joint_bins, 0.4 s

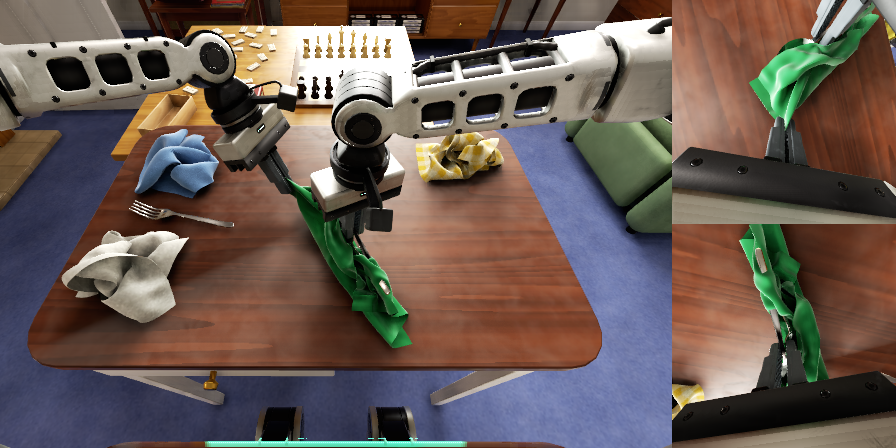R joints 90 20 -104 104 86 -76 -121, 385 -26 873, 1 1 -100, -43 90 0, 9. L joints 85 33 -99 81 113 -69 -73, 470 86 878, -19 -39 -90, -90 43 1, 2. Torso joints 399. Base. Head 0 54. Camera 113 0 1262, 58 0 -81, 0 -100 0

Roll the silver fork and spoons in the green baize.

127 129 129 126 128 127 147 0 129 132 127 136 124 131 136 0 128 128 128 128 128 128
